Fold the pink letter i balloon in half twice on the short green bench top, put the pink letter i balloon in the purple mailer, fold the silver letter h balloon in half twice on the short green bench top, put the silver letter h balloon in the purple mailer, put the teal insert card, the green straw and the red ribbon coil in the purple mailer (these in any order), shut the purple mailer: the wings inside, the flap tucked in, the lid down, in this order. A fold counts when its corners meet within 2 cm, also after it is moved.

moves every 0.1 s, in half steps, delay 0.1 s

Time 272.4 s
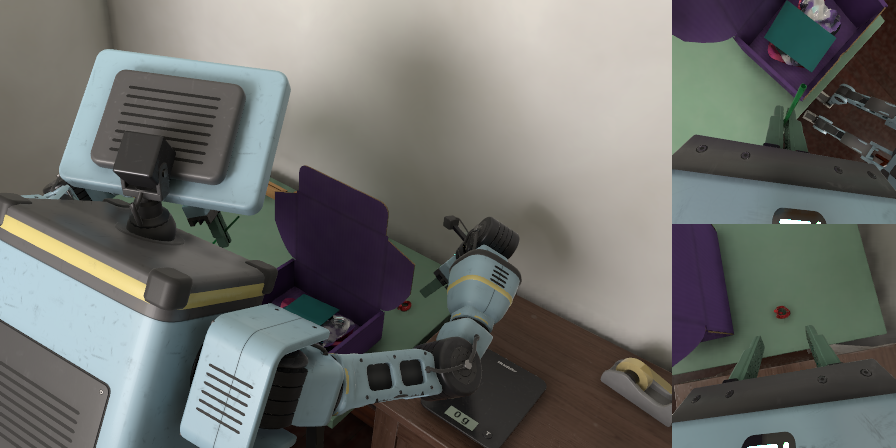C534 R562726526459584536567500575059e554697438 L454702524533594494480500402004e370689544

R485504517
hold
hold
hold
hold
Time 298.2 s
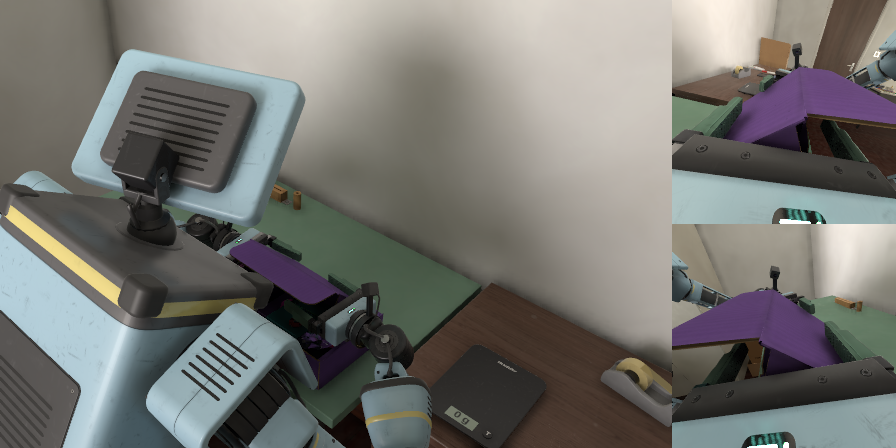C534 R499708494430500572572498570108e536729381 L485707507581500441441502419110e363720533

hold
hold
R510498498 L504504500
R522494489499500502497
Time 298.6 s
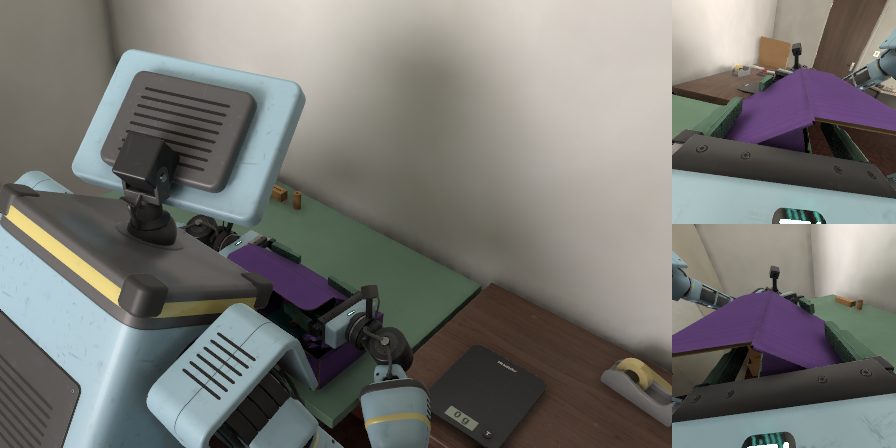C534 R500708494430501572572499570108e536729381 L485707507581500441441501419110e364720534

R543494469
R564494447499500502500
R573492439499500502497
R567488440498498504500
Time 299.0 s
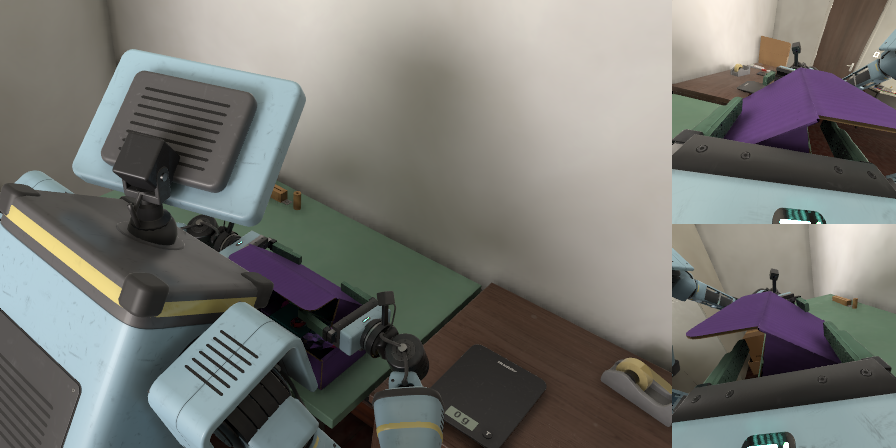C534 R512707484431500572572500569102e537725371 L485708507581500441441501419110e364720534

R544480460489496512497
R517474480478494520500
R502468492474492525497
R497464496474492525500
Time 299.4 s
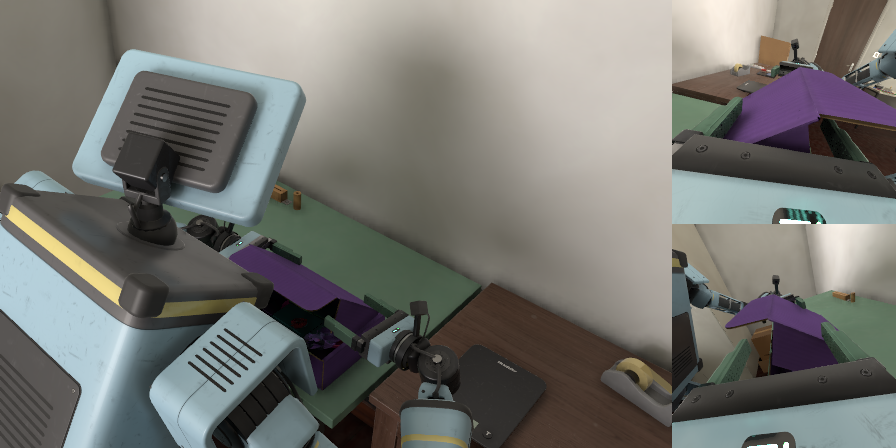C534 R518702478428500570569515571096e541719368 L485708507581500441441500419110e364720534

R496466498474494525497
R489470503475494523500
R471478521484496514500
R452486540
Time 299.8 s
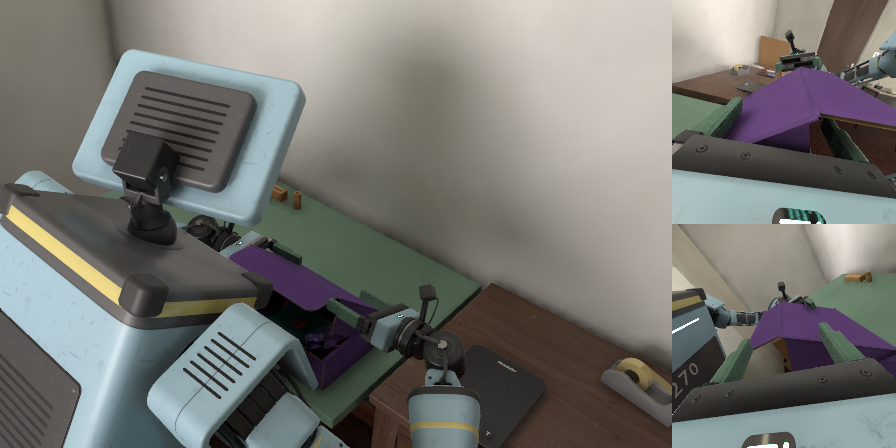C534 R516695479425500566560540569093e545715371 L485708507581500441441500419110e364720534

R443494549
R441500548
R453514530504500497500
R468524510506500497500
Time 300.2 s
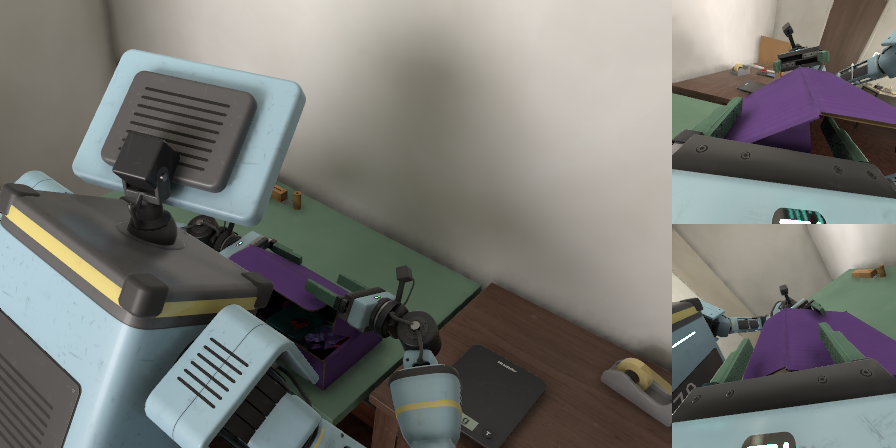C534 R503694489424500565560541569093e545719380 L485708507581500441441500419110e364720534

R481524497505500496500
R489518494505500496500 L499500502
L493498510
R499506497 L481494519
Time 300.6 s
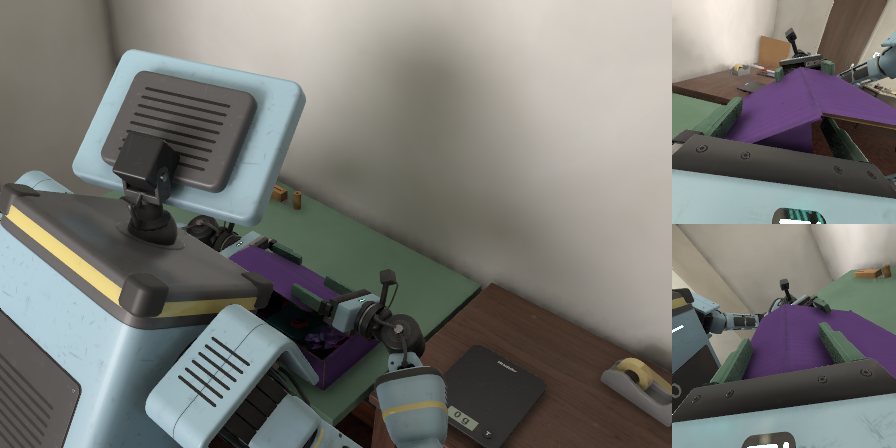C534 R500699489424500565561536571093e543721379 L485708508581500441441500419110e363720533

L460494538
L441494553e446474499
L430494565
L438494571503500504500
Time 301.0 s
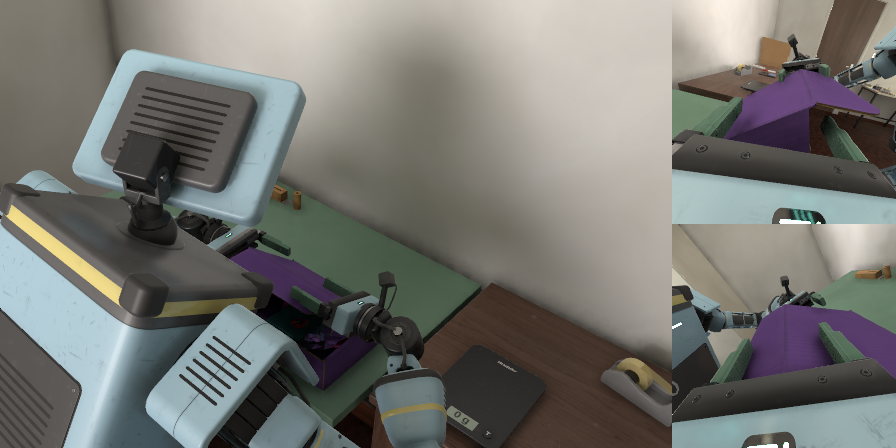C534 R500699488424500565561536571093e543721379 L475707517581500441441500419110e353715533

L476492580509498514500
L520490587512494524500
L543488590516492531500
L549488591517492532500
